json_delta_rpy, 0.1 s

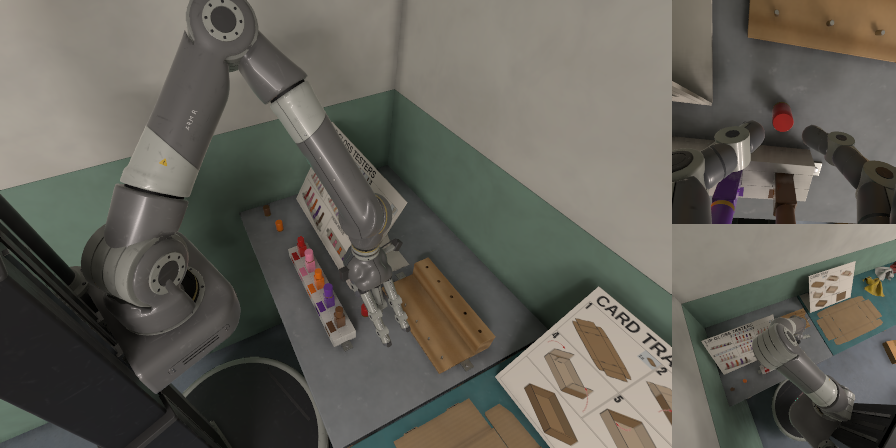R 420 -178 69, -1 -6 -100, -23 -97 6, 34, tips 0 -30 176, 30 116 164, 0 27 178, -30 125 157. Base. Camera 47 -483 831, 47 51 -72, 71 -70 -3

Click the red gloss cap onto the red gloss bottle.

{"arm": {"position": {"x": 0.0, "y": -0.1, "z": -6.5}}}
